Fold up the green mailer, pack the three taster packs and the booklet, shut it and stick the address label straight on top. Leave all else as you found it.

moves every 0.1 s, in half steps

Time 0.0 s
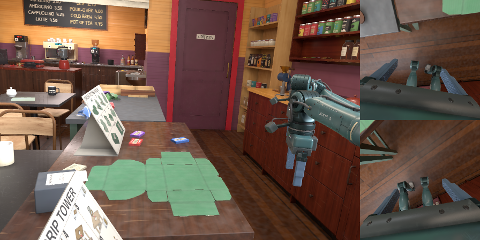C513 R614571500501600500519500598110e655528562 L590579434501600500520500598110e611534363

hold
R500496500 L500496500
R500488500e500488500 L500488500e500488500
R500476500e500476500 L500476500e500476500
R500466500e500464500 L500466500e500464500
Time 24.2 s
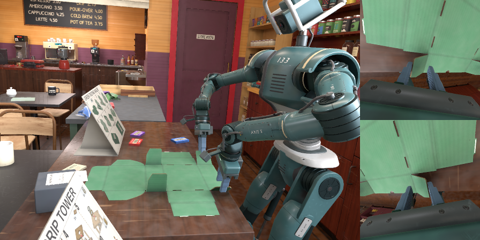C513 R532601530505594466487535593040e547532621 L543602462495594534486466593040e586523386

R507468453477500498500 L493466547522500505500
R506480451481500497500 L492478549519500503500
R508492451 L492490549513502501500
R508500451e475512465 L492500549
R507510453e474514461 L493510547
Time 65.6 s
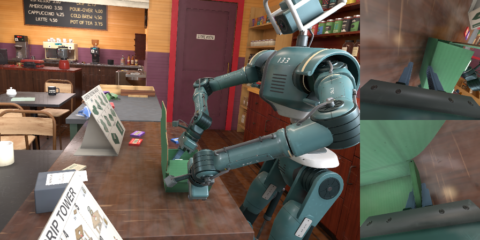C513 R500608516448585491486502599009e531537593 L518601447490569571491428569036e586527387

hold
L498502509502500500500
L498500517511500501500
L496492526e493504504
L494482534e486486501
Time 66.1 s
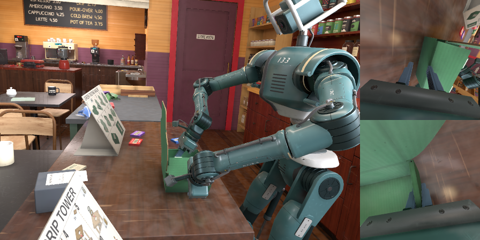C513 R500608516448585491486502599009e531537593 L517599451489565575491424565036e586528387

L493476545489502497500e478476503
L492476549478500495500e469472508
L490482550470500497500e460462512
L489490546467500498500
L486494536462498503500
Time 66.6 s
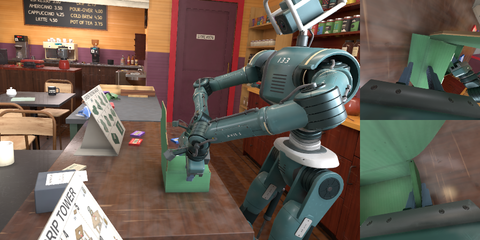C513 R500608516448585491486502599009e531537593 L515594463490582557491442581036e577519390

L484498529459496510500
L484506520457496519500
L482518511457494525500
L480528501456490531500
L480538493457488535500
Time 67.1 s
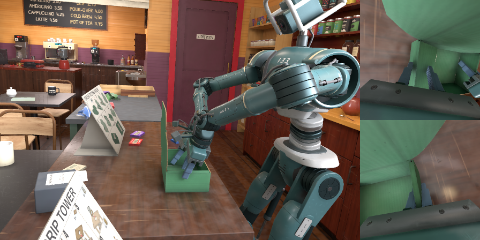C513 R500608516448585491486502599009e531537593 L512597467468592521495476597036e564510398

L482546486459486535500
L486556477461482534497
L490552476466482529500
L494530485481490515500
L497514488493496504500
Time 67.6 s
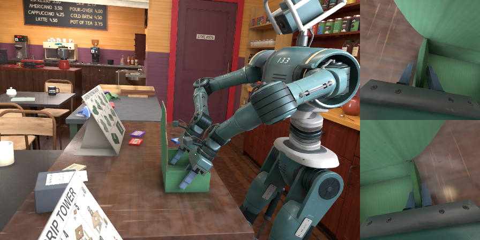C513 R500608516448585491486502599009e531537593 L510607465446584494488499599034e558521406

hold
hold
L498508490
hold
hold
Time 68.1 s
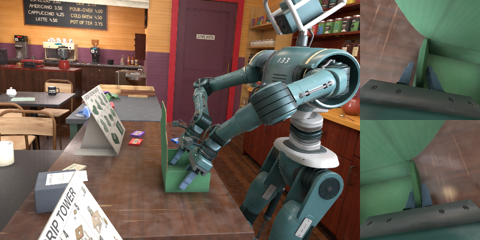C513 R500608516448585491486502599009e531537593 L510607464445584494487499599034e558522406

L498506490498498499474
L498502490
L498500490
L498496490e498490500
L497494495
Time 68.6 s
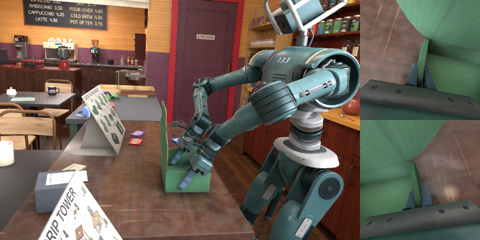C513 R500608516448585491486503599009e531537592 L510607463446584493487500599013e558521406

hold
R501520506 L498498499
L498498499500500500495
L498498499500500500504
hold
